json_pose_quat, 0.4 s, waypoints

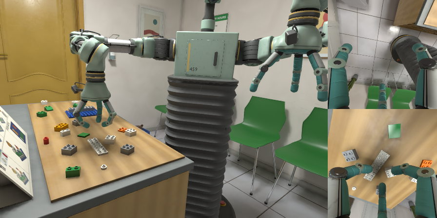R 461 -329 78, -1 0 -100, -78 62 0, 45, tips 0 -33 137, 26 15 133, -26 15 133. L 482 227 249, 0 0 -100, 0 -100 0, 142, tips 0 82 147, 71 -41 147, -71 -41 147. Base. Camera 1025 23 298, -95 -20 -23, -22 97 6
{"right": {"position": [0.461, -0.329, 0.078], "rotation": [0.003, 0.436, -0.900, -0.001], "gripper": 0.045, "thumb": [0.000, -0.033, 0.137], "index": [0.026, 0.015, 0.133], "middle": [-0.026, 0.015, 0.133]}, "left": {"position": [0.482, 0.227, 0.249], "rotation": [0.000, -1.000, 0.000, 0.001], "gripper": 0.142, "thumb": [0.000, 0.082, 0.147], "index": [0.071, -0.041, 0.147], "middle": [-0.071, -0.041, 0.147]}, "base": [0.000, 0.000, 0.000]}

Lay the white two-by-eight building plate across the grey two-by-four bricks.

{"right": {"position": [0.481, -0.309, 0.040], "rotation": [0.002, 0.407, -0.913, 0.000], "gripper": 0.052, "thumb": [0.000, -0.034, 0.136], "index": [0.029, 0.017, 0.135], "middle": [-0.029, 0.017, 0.135]}, "left": {"position": [0.481, 0.227, 0.249]}}
